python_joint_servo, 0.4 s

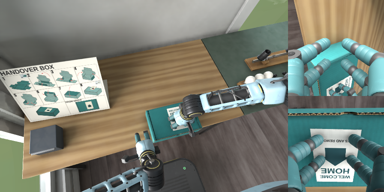R joints 59 17 -104 87 59 -68 -8, 375 -21 870, 1 0 -100, 3 100 0, 35, tips 19 -26 131, 19 26 131, -19 25 131, -19 -26 131. L joints 33 58 -97 127 -11 -68 -84, 341 177 914, 60 -3 -80, 80 -3 60, 15, tips 19 16 131, 19 -16 131, -19 -16 131, -19 16 131. Torso joints 877. Base. Camera 231 214 1607, 40 -14 -91, -28 -96 2
right.servo_j([1.023, 0.295, -1.807, 1.510, 1.022, -1.182, -0.147])
right.gripper.move(0.035)
right.move_thumb(0.019, -0.026, 0.131)
right.move_index(0.019, 0.026, 0.131)
right.move_middle(-0.019, 0.025, 0.131)
right.move_ring(-0.019, -0.026, 0.131)
left.servo_j([0.570, 1.010, -1.687, 2.210, -0.193, -1.190, -1.471])
left.gripper.move(0.015)
left.move_thumb(0.019, 0.016, 0.131)
left.move_index(0.019, -0.016, 0.131)
left.move_middle(-0.019, -0.016, 0.131)
left.move_ring(-0.019, 0.016, 0.131)
torso.move(0.877)
base.move(0.000, 0.000, 0.000)

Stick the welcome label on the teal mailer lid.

right.servo_j([1.118, 0.497, -1.797, 1.755, 1.070, -1.240, -0.148])
right.move_middle(-0.019, 0.026, 0.132)
left.servo_j([0.610, 1.091, -1.665, 2.233, -0.095, -1.127, -1.514])
torso.move(0.876)
